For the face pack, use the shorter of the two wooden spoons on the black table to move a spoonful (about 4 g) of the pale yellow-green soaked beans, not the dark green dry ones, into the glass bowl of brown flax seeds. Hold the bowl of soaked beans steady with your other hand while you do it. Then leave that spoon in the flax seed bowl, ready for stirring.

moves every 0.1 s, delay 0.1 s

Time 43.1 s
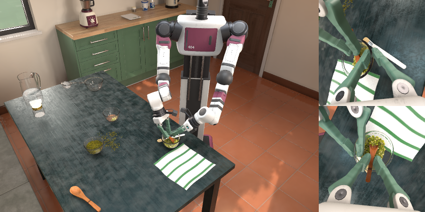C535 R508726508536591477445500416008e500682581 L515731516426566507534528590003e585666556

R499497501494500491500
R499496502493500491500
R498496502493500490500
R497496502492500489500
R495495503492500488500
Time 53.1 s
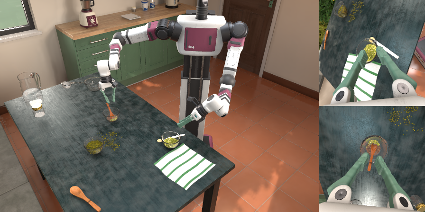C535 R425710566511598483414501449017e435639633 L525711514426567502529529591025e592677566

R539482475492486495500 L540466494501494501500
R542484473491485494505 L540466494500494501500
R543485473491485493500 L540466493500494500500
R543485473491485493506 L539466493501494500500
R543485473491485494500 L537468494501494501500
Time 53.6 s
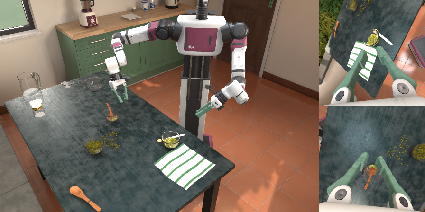C535 R450700552529592473433499426023e435640628 L550691512426567492516529594025e612679566

R543485473491485494500 L533471495500495501500
R544485473491485494500 L526477495500496500500
R544485473490485493504 L517485496
R543485473490484493500 L508493498500499501500
R542484474491485494500
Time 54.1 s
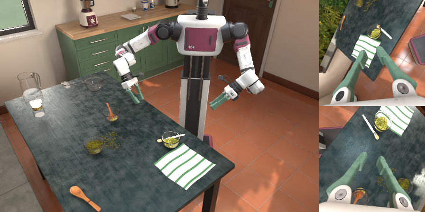C535 R472692539546583469454492411027e439654619 L562681510426567487510529595025e623676563

R542484474491485494500 L500500500500500500500
R543485474491485494503
R544485474491485494500
R543484474491485494500
R540485476492486494500
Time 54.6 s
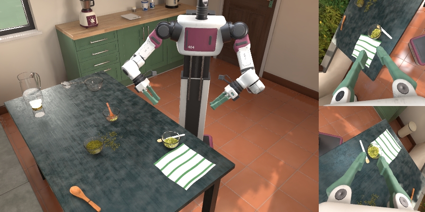C535 R496684525564572472480481404030e454669600 L562681510426566487509529595025e624676563

R534487479493488495500
R526490484494491496500
R517493490496494498500
R508496496498497499500
hold
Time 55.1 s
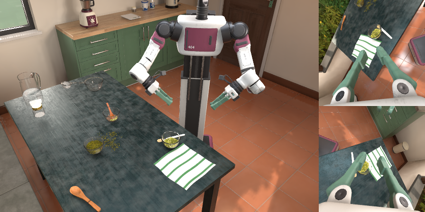C535 R511678517574564478496471404030e468673583 L562681510426566487509529595025e624676563

hold
hold
hold
hold
R501502500 L500502500
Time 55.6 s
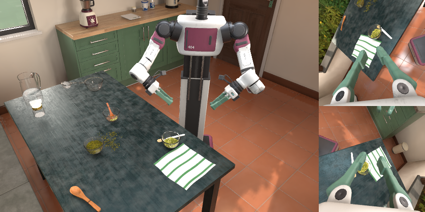C535 R511678517574564478496471404030e468673584 L562681510426566487509529595025e624676563

R500507500e500507500 L500507500e500507500
R500513500e499514500 L500513500e500514499
R500519500e499519500 L500518500e500519499
R500523500e501522501 L500523500e500521501
R500526500e502523502 L500527500e499523503
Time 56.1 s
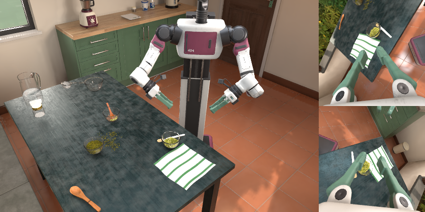C535 R511687517574564478496471404030e469681584 L562689510426566487509529595025e623683563

R500523500e501522501 L500523500e499521501
R500520500e500521500 L500520500e500520500
R500520500e500520500 L500519500e500520499
R500520500e500520500 L500520500e500520500
R500521500e500520500 L500520500e500520500
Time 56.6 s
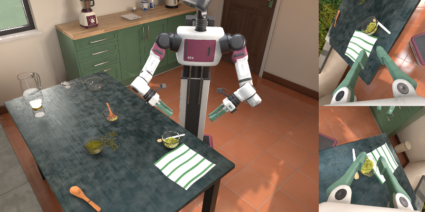C535 R511699517574564478496471404030e469693584 L562701510426566487509529595025e623695564

R500519500e499520500 L500519501e500520499
R500520500e499521500 L500520501e500521500
R500521500e500521500 L500521500e500521500
R500521500e500521500 L500521500e500520500
R500519500e499520500 L500519500e500520499
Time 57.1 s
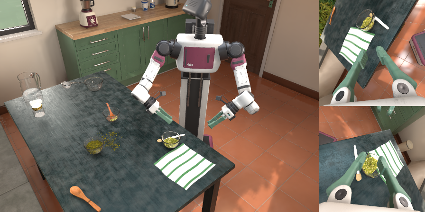C535 R511710517574564478496471404030e469704584 L562713510426566487509529595025e623706564

R500519501e499520500 L500520500e500520499
R500518501e499520500 L500519500e500520499
R500515500e498518498 L500514500e501518497
R500508500e498511498 L500507500e501511497
R500502500
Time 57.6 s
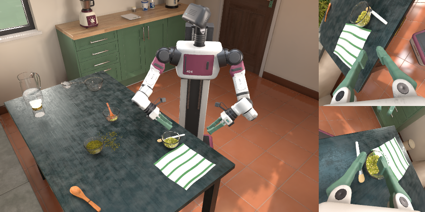C535 R511719517574564478496471404030e468714584 L562721510426566487509529595025e624716563

hold
hold
hold
L500501500
hold
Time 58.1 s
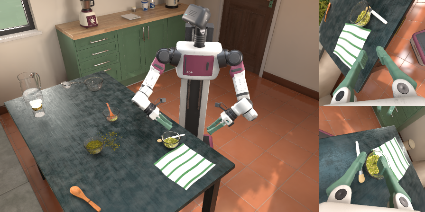C535 R511719517574564478496471404030e468714584 L562721510426566487509529595025e623716563

hold
hold
R501505500
R501511499500500500496
R502516499
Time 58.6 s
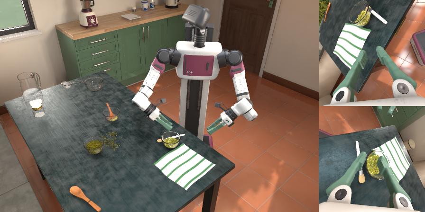C535 R511721517574564478496471404030e469715584 L562721510426566487509529595025e623716563

R503519499500501500495
R502519499
R502517499
R502513500
R502509500
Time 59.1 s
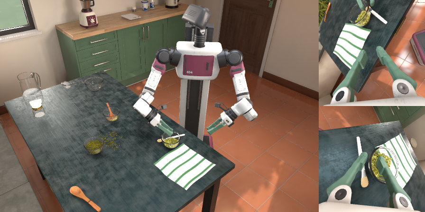C535 R512730516574564477495472404025e474718586 L562721510426566487509529595025e623716563

hold
R500501500
hold
R500500500500500500475
hold
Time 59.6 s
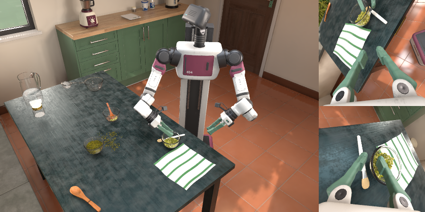C535 R513731516574564477495471404025e475719586 L562721510426566487509529595025e623716563

hold
hold
hold
hold
hold
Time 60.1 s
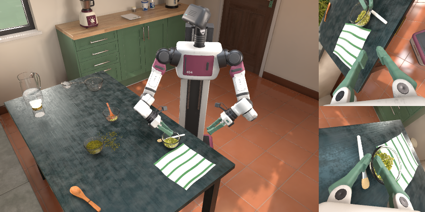C535 R513731516574564477495472404004e476719586 L562721510426566487509529595025e623716563

hold
hold
hold
R500497500
R500494500
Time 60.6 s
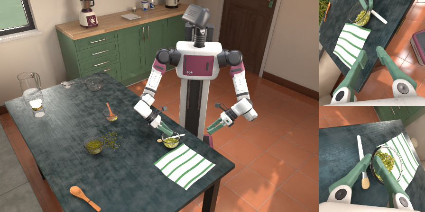C535 R513731516574564477495472404003e475719586 L562721510426566487509529595025e623716563

R500491501
R500489501
R500489500
R500489500
R500492500
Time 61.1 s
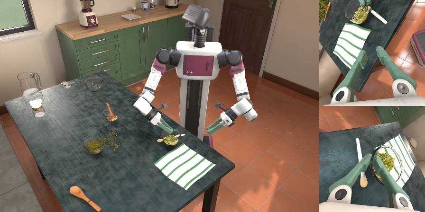C535 R513726516573564477495472404003e473718585 L562721510426566487509529595025e623716563

R500496500
hold
hold
R491496500500503500500
R481493500500506500500
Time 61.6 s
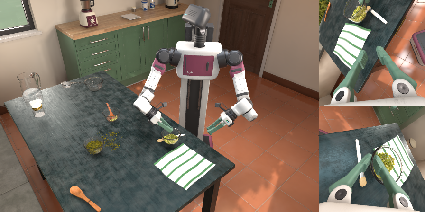C535 R512725516574564477495472404003e473717585 L562721510426566487509529595025e623716563

R470489501499510500500
R462485501499514500500
R456484501500516499500
R453484500500517499500
R451484500500517500500
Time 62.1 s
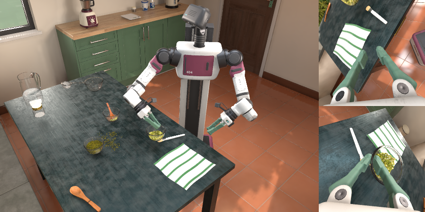C535 R493718516566564461472472408003e456709593 L562721510426566487509529595025e623716563

R451485500500517500500
R450487500500518500500
R450489500500518500500
R449491501500518500500
R449492501499518500500
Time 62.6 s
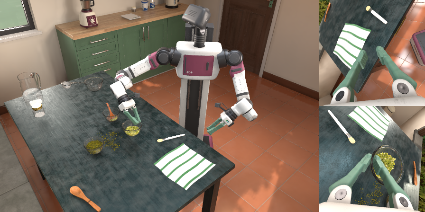C535 R463710515548564440441473424003e436687609 L562721510426566487509529595025e624716563

R449495501499518500500
R449497501500518500500
R448500501500519500500
R448502501500519500500
R448504501500518501500
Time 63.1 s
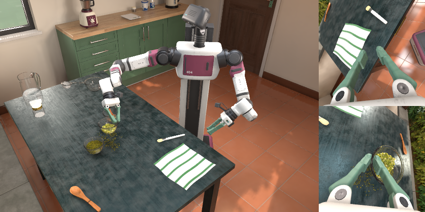C535 R437709514528563428420474446003e433677615 L562721510426566487509529595025e624716563

R448507501501518501500
R449510501501518500500
R449511502500518500500
R449513502500518501500
R450514502500518501500
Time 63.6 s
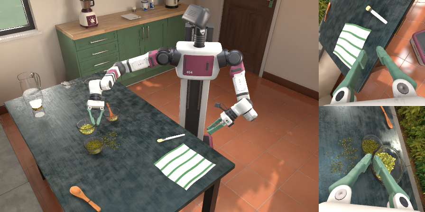C535 R405715514500564423406475478003e434681612 L561721510426566487509529595025e623716563

R451515502500518501500
R451516502500518501500
R456518501501516500500
R464518501501514500500
R475518501501510501500
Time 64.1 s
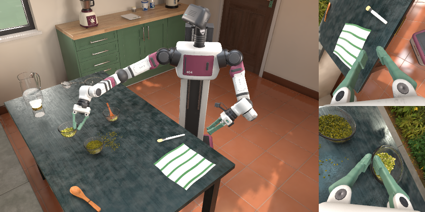C535 R380724515478565427403476508003e438686598 L561721510426566487509529595025e624716563

R486517500501506501500
R495514499
R500511499
R501507500
R501504499500500500519
